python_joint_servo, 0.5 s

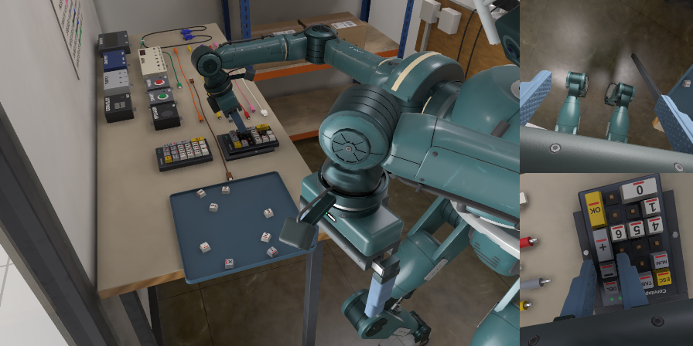R joints 79 93 -77 84 93 -112 6, 280 -586 848, -33 9 -94, 24 97 1, 23. L joints 125 13 -102 71 -57 98 -123, 479 41 1047, 0 0 -100, 0 -100 0, 110. Torso joints 254. Base. Camera 714 264 1465, -38 -67 -64, -85 53 -4
right.servo_j([1.383, 1.622, -1.349, 1.470, 1.620, -1.949, 0.099])
right.gripper.move(0.023)
left.servo_j([2.179, 0.226, -1.772, 1.238, -0.995, 1.716, -2.147])
left.gripper.move(0.110)
torso.move(0.254)
base.move(0.000, 0.000, 0.000)

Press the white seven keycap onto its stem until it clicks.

right.servo_j([1.376, 1.557, -1.295, 1.484, 1.841, -1.868, 0.893])
